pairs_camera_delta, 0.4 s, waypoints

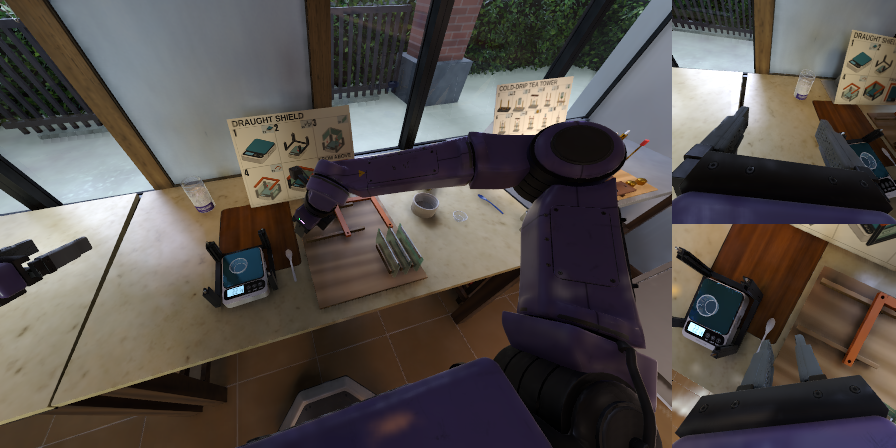R -81 7 594, -35 40 85, 59 -61 53, 32. L -555 45 441, -6 -40 91, 100 -5 4, 94. Base. Head -16 49. Camera 593, 0 -66 -75

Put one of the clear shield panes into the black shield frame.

R: position x=+158 y=+22 z=-32 rotation rx=-0.2 ry=+18.0 rz=+20.1 grip=-8 | L: position x=+0 y=+0 z=+0 rotation rx=+0.0 ry=-0.1 rz=-0.1 | head pan=+0.2 tilt=-0.1
